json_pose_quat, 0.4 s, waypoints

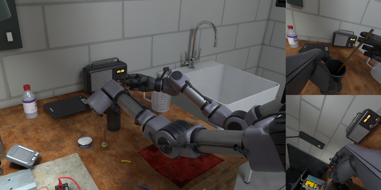R 748 -37 214, 27 96 12, 96 -26 -7, 13, tips 15 32 124, 22 61 126, 5 59 125, -11 40 66, -27 38 60. L 752 30 95, -6 -71 -71, -100 8 0, 55, tips 15 -13 124, 24 -83 126, 5 -85 126, -14 -80 122, -35 -79 109. Base. Camera 3 739 659, 58 -69 -43, -76 -65 3
{"right": {"position": [0.748, -0.037, 0.214], "rotation": [0.474, -0.543, -0.381, -0.579], "gripper": 0.013, "thumb": [0.015, 0.032, 0.124], "index": [0.022, 0.061, 0.126], "middle": [0.005, 0.059, 0.125], "ring": [-0.011, 0.040, 0.066], "little": [-0.027, 0.038, 0.060]}, "left": {"position": [0.752, 0.030, 0.095], "rotation": [0.284, 0.626, -0.678, 0.258], "gripper": 0.055, "thumb": [0.015, -0.013, 0.124], "index": [0.024, -0.083, 0.126], "middle": [0.005, -0.085, 0.126], "ring": [-0.014, -0.080, 0.122], "little": [-0.035, -0.079, 0.109]}, "base": [0.000, 0.000, 0.000]}

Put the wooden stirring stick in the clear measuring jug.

{"right": {"position": [0.747, -0.038, 0.214], "rotation": [0.476, -0.542, -0.383, -0.577], "gripper": 0.000, "thumb": [0.015, 0.039, 0.124], "index": [0.020, 0.051, 0.126], "middle": [0.005, 0.051, 0.125], "little": [-0.027, 0.038, 0.059]}, "left": {"rotation": [0.282, 0.621, -0.683, 0.261], "gripper": 0.041, "thumb": [0.015, -0.024, 0.123], "index": [0.024, -0.078, 0.125], "middle": [0.005, -0.079, 0.125], "ring": [-0.014, -0.079, 0.122]}}
